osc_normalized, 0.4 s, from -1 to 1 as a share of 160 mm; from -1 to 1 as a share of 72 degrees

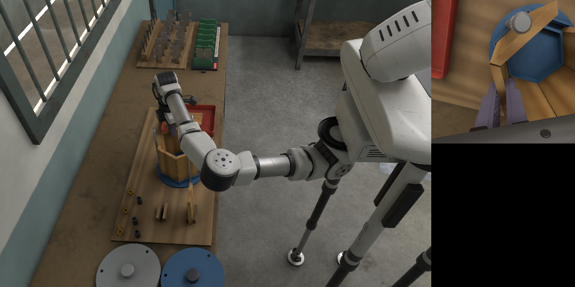R 749 -205 970, 0 0 -100, -47 88 0, 9. Camera 585 653 1829, 0 -68 -73, -100 -2 1

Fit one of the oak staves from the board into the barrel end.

[0.000, 0.000, 0.000, 0.000, 0.000, 0.000, 0.53]
